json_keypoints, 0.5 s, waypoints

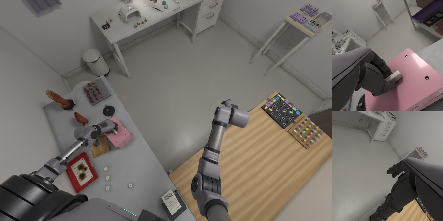R 597 -185 315, 0 0 -100, 100 0 0, 96, tips 15 -12 123, 26 105 124, 5 106 125, -16 106 122, -40 102 103. L 264 435 143, 1 1 -100, -90 43 -1, 9, tips 15 -33 124, 21 -57 126, 5 -57 125, -12 -43 55, -28 -40 50. Base. Camera 212 21 1052, 34 14 -93, 38 -93 0
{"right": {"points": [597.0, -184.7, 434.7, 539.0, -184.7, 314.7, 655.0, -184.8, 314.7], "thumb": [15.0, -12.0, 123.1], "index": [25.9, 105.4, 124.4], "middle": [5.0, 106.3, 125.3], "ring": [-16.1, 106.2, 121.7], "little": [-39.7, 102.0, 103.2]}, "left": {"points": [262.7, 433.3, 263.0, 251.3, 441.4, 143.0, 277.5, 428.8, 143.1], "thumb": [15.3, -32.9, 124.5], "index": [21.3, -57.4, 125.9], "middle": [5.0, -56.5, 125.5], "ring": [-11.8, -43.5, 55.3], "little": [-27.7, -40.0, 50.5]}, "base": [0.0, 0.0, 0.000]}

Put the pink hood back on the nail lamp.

{"right": {"points": [597.2, -184.7, 434.7, 539.2, -184.7, 314.7, 655.2, -184.7, 314.7]}, "left": {"points": [262.1, 434.2, 254.0, 254.6, 440.4, 133.9, 272.7, 431.7, 134.0], "thumb": [17.0, -48.1, 119.7], "index": [20.3, -49.2, 122.6], "middle": [5.0, -49.1, 122.4], "ring": [-11.6, -43.5, 55.3], "little": [-27.3, -39.3, 50.9]}, "base": [-0.2, -0.7, 0.000]}
